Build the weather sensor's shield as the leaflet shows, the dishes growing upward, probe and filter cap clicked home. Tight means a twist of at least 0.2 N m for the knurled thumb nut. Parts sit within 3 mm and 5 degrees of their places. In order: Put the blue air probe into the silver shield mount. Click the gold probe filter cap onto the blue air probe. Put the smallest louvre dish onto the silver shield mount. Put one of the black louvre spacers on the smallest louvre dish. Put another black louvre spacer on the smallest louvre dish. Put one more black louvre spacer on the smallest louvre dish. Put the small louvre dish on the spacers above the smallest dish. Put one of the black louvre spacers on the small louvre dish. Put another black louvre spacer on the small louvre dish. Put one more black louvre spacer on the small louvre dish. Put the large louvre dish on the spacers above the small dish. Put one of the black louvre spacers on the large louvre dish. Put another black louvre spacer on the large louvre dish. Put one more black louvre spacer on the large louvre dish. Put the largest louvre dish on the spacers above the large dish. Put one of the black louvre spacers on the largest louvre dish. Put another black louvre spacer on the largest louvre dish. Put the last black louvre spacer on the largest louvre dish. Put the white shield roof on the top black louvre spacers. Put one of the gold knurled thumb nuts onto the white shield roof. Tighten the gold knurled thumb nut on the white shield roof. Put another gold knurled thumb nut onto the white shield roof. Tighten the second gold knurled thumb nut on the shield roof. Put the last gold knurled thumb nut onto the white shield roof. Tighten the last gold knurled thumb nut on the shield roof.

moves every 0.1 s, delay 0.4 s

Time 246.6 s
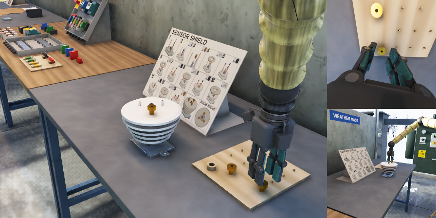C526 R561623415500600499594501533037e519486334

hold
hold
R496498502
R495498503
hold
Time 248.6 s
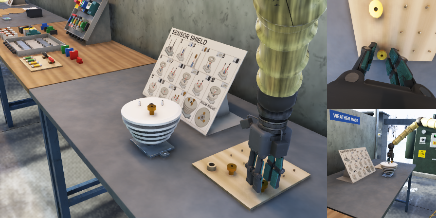C526 R561627416500600499595501533037e521488337

hold
hold
hold
hold
hold
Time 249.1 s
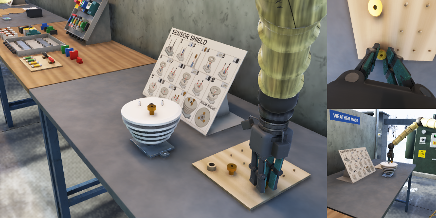C526 R561628416500600499595501533021e521488337

R499499500
Re500506495
hold
hold
hold
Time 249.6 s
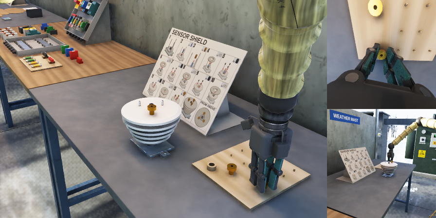C526 R561628415500600499595501533021e521487337

R499494501
R499487501500499499500
R495480503500496499500
R490475507500491500500
R484474515500482500500e497495494
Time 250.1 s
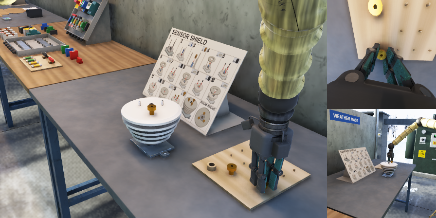C526 R561627415500600499595501533021e520488336

R477476523500474500500e499497500
R472479527499468500500e501496507
R469481531499464500500e502496511
R468484531500462500500e502497511
R468485531500462501500e502497512
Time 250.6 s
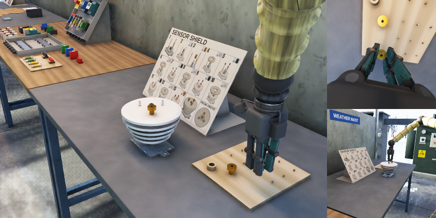C526 R555615421500600500583500556021e518482334

R469484531500462501500e502496513
R469485531500462501500e502497515
R470485531501462501500e502497516
R471485530501462500500e501495517
R472486529501462500500e501495519
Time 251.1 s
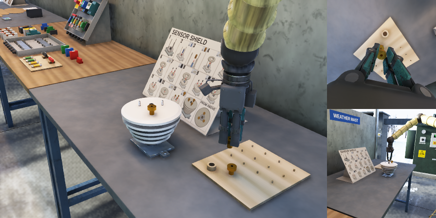C526 R539606438501600499527501596021e519475344

R473486528500462501500e500493522
R473486528500462501500e499491524
R470485530500462501500e498490526
R468483531500462500500e498491526
R468483531501462500500
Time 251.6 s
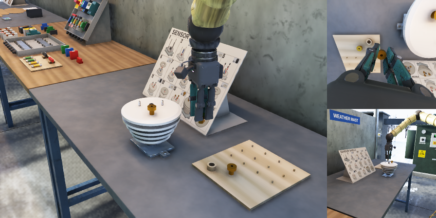C526 R522597454501600499457502590021e519471356

R469486530501463501500
R473490527500466501500
R479498521500473500500e499500522
R485505515501481500500e500504517
R491509509501489501500
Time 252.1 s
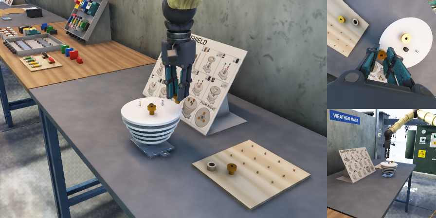C526 R505589471501600499408501540021e517465371

R495510505500494500500
R497508501500498500500
R499505500
hold
hold
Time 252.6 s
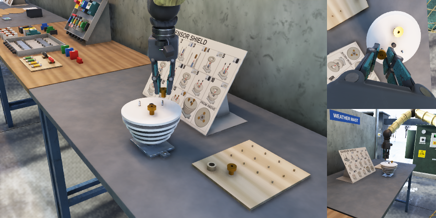C526 R498592478501600499400501508021e517466381

hold
hold
hold
R500500500
hold
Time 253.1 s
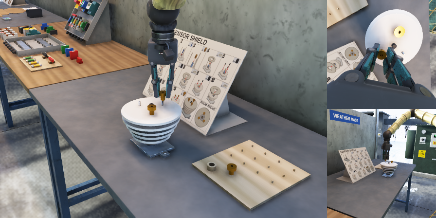C526 R498594478500600499400500508021e517467381

R500500500
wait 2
R499499500
hold
R499500501
R499501501
R499503500
R499505500
R500506500
R500506500
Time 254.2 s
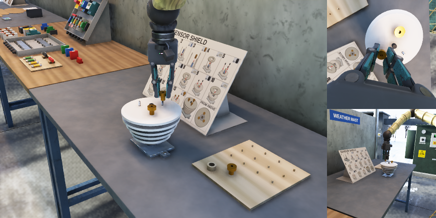C526 R498594478500600499400500508021e517467382

R500504500
R500502500
hold
hold
R501500499500511500500e500500500
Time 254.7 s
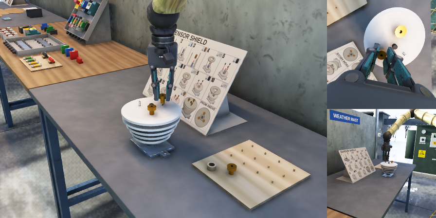C526 R498597478500600500400500508021e517468383

R501500499500524499500
R501500499500536499500e497494504
R501500499499546500500
R501500499499551500500e495489508
R501500499499553500500
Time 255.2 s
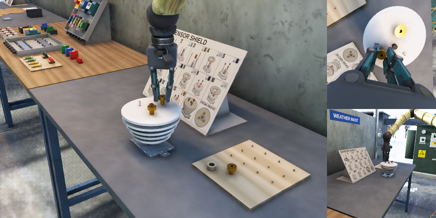C526 R498597478500600500402500519021e517467384

R501500499499554499500e493487509
R501500499499554499500
R501500499499554500500
R501500499499554500500e490484513
R500500499499554499500e490485513
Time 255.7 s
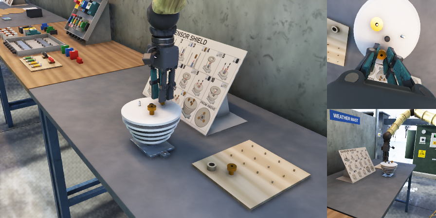C526 R498597478500600500452500588021e514462387

R500500499499554499500
R501500499499555500500
R501500499499555500500e485481519
R500500499499556500500
R500500499499558500500e480479525
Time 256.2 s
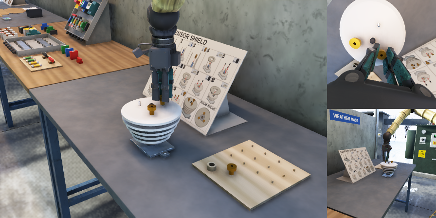C526 R498597478500600500548500588021e509454394

R500500499499559500500
R500500499499559500500
R500500499499559500500e472480530
R500500499499559500500
R501500499499559500500
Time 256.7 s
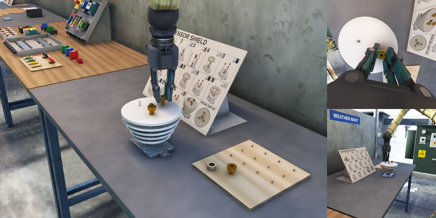C526 R498597478500600501600500502021e499443406

R500500499499559500500e470486532
R500500499499559500500
R500500499499559500500
R501500499498559500500e471493530
R501500499498559500500
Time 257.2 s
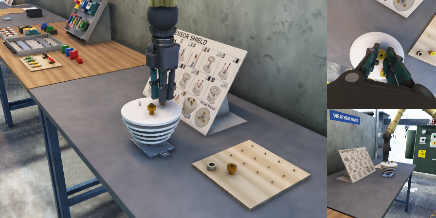C526 R498597478500600501547501412021e484434421

R501500499499558499500e472496527
R500500499499558499500
R501500499499559500500
R501500499499559500500
R501500499499559499500e473501525
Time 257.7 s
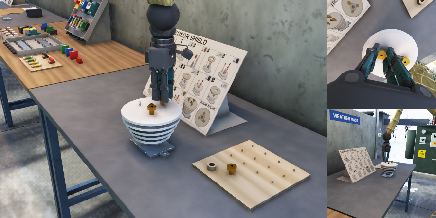C526 R498597478500600500443500418021e470430435

R501500499499559499500
R501500499499558500500
R501500499499548500500
R501500499499534499500e472507524
R501500499499519499500
